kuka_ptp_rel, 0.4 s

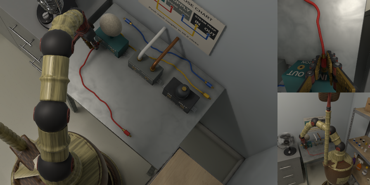R joints -44 38 30 77 -21 38 53, 530 392 879, 14 -18 -97, -12 97 -20, 17. Torso joints 311. Camera 88 -275 2681, 23 18 -96, 73 -69 5

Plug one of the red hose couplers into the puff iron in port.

PTP_REL {A1 0.21, A2 0.33, A3 -0.14, A4 -0.37, A5 0.06, A6 0.11, A7 -0.29}
GRIP(0.0)
